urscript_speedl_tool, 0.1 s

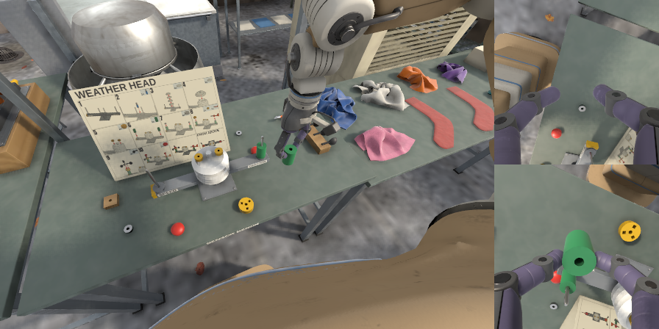R 112 391 334, 1 100 0, -75 1 -66, 25, tips 0 -19 145, 0 22 146. L -494 334 53, 0 100 0, -67 0 74, 33, tips 0 25 146, 0 -24 146. Base. Camera 600, 0 81 59, 100 0 0

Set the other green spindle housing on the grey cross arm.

speedl(in_tool([-0.054, 0.088, -0.062, 0.00, 0.00, 0.00]), a=5) # right
rq_move(235) # right
set_thumb([0.000, 0.000, 0.000]) # right
set_index([0.000, 0.000, 0.000]) # right
speedl(in_tool([0.003, 0.002, 0.002, 0.00, 0.00, 0.00]), a=5) # left
rq_move(189) # left
set_thumb([0.000, 0.000, 0.000]) # left
set_index([0.000, 0.000, 0.000]) # left
set_base([0.000, 0.000, 0.00])
